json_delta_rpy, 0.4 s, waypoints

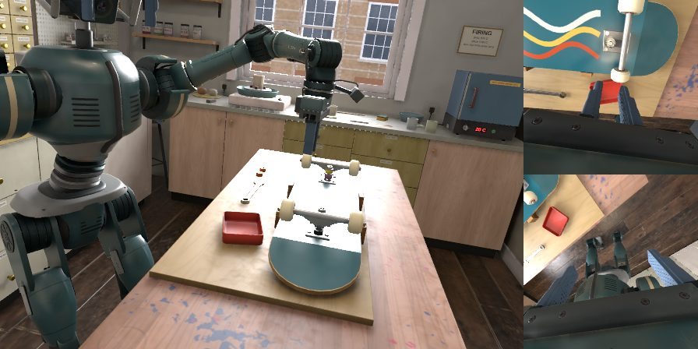R 334 -114 506, 0 0 -100, 0 -100 0, 110. L 539 241 267, -1 0 -100, 27 -96 0, 26. Base. Camera 946 -551 492, -53 78 -32, 81 58 10

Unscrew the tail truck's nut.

{"right": {"position": {"x": 0.0, "y": 0.0, "z": 0.1}}, "left": {"position": {"x": 44.2, "y": 24.2, "z": -101.2}, "rotation": {"roll": 0.3, "pitch": 0.0, "yaw": 6.9}}}
